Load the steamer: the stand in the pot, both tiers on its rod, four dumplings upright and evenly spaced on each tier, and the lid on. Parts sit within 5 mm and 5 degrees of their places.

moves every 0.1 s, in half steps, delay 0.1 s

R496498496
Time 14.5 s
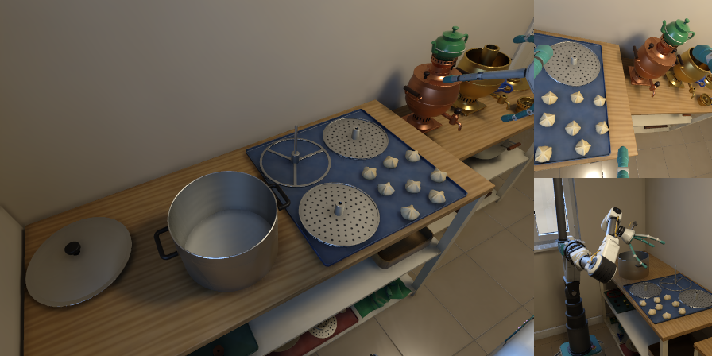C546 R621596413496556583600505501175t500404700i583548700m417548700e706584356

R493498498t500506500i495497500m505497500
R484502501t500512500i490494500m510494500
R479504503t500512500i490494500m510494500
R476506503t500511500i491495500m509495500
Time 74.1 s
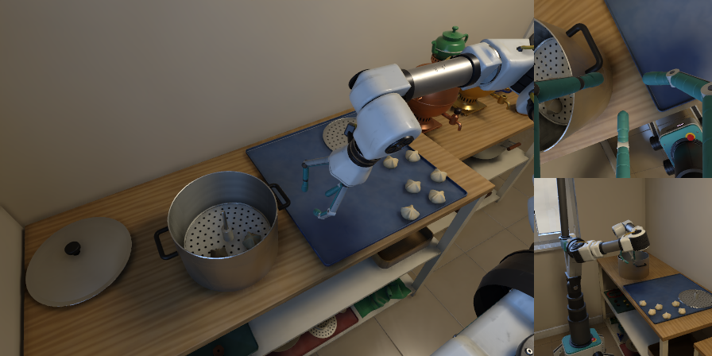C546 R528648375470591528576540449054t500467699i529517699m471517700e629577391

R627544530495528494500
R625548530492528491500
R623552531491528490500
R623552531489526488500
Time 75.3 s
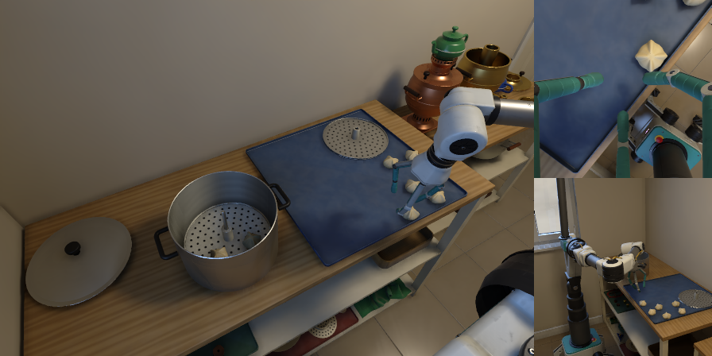C546 R589673391495597522551522416054t500467699i529517699m471517700e680599361

R543518509
hold
hold
hold
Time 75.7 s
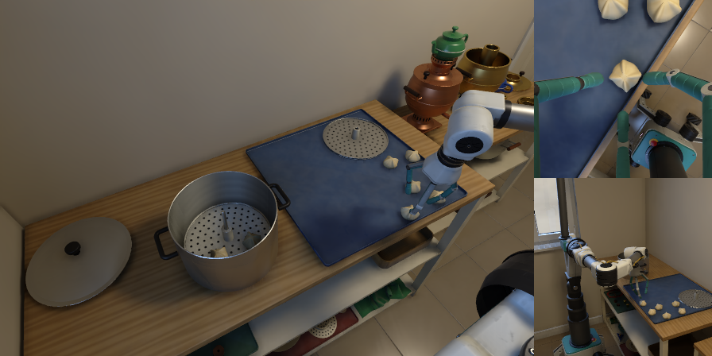C546 R599677394499598519545517413054t500467699i529517699m471517700e684601355

hold
R500506503494502497500
R498520510487502495500
R498540515479502492500
R496556520476502492500
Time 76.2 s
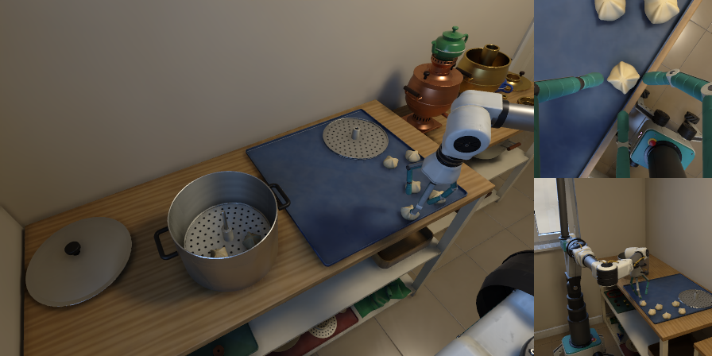C546 R599679395501599515545513412054t500467699i529517699m471517700e682601359

R498564515479500492500
R498562507
R500552503493500498500
R499540499
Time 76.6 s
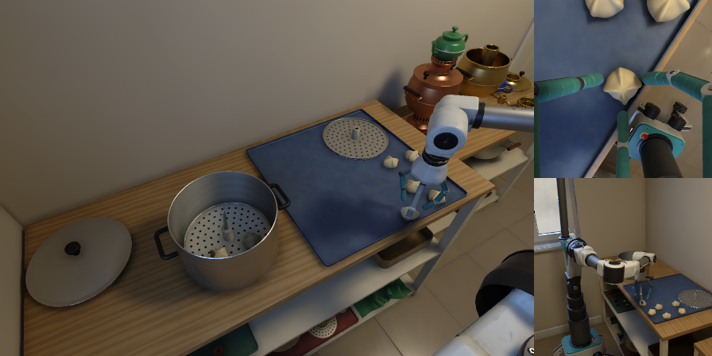C546 R599688396505600505545502411054t500467699i529517699m471517700e678601363

R499524499
R499512496
hold
hold
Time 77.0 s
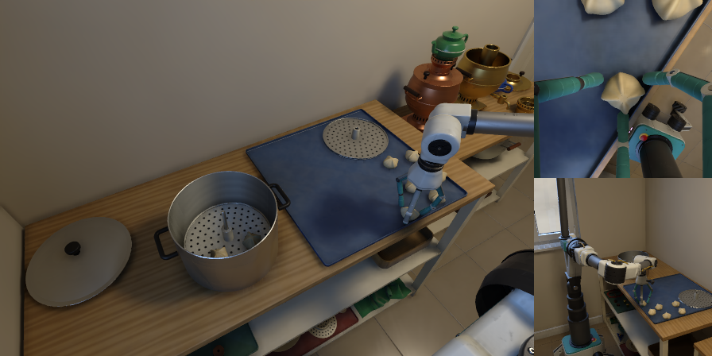C546 R599693397505600503545501411054t500467699i529517699m471517700e677602365

R500498497
hold
Rt500502500i498498500m502498500
Rt500504500i496497500m504497500
Rt500504500m504498500
Rt500504500i496498500m505498500
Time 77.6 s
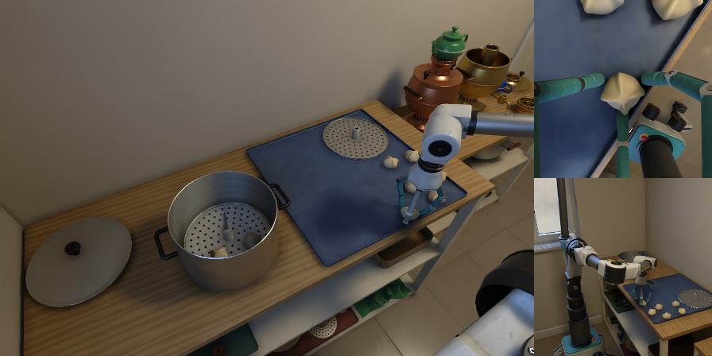C546 R599694396505600504545501411050t500469699i527515699m473515700e677602364

Rt500504500i496498500m505498500
Rt500504500i496498500m504497500
Rt500502500i497498499m503498499
Rt500505499i492496498m507495498
R499494499
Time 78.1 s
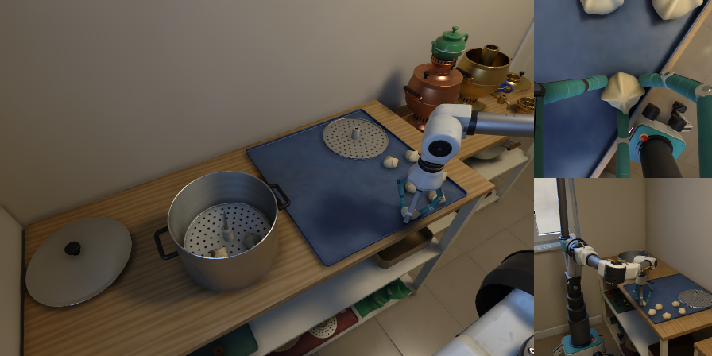C546 R599694396505600504545501411042t500472700i524513700m476514700e677602364

R499474499i493496498m507496498
R496450498
R487418495503498500500
R473398495506496503500i494497498
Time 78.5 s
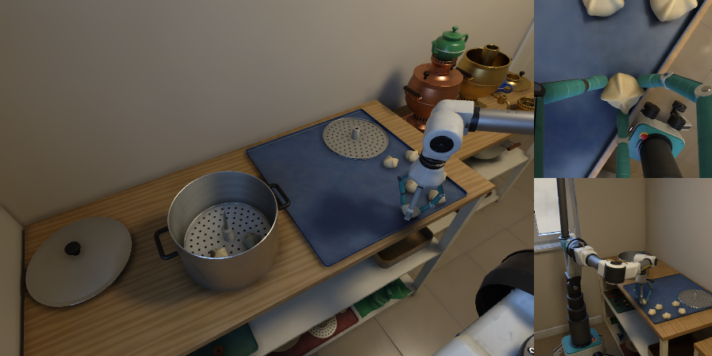C546 R599689397504600504545501411041t500473699i523513699m477513699e678602364

R444398492512492508500
R414410489516488512500
R392424485522484515500
R380436485523482517500
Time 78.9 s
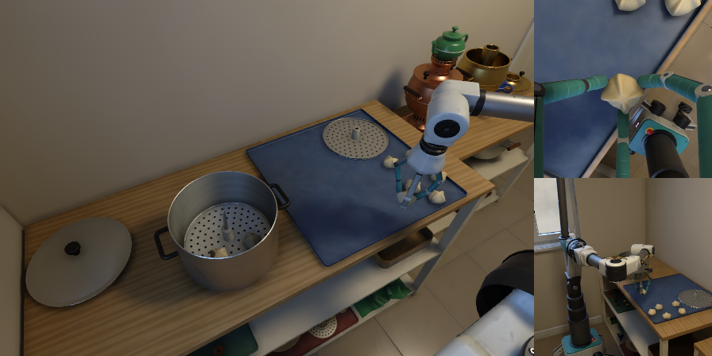C546 R590674396500599510548509413040t500473699i523513699m477514699e676599366

R375442484525482518500
R372444484526480520500
R373444486526480520500
R375444484526480520500
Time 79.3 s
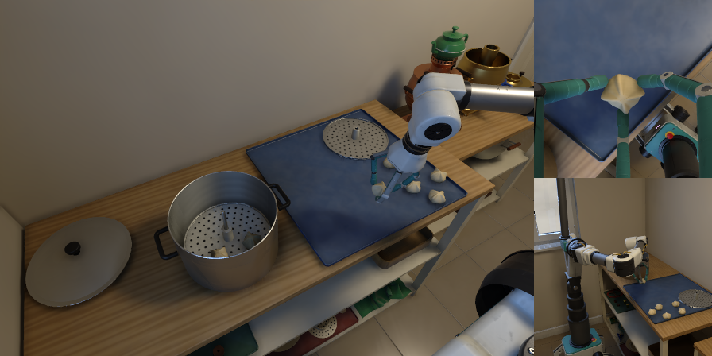C546 R569665395489597523555526421040t500473699i522513699m477513699e667596375

R373444486526480520500
R375446484526482520500
R372448484526482520500i496497499m506496498
R372448484526480520500e416420530
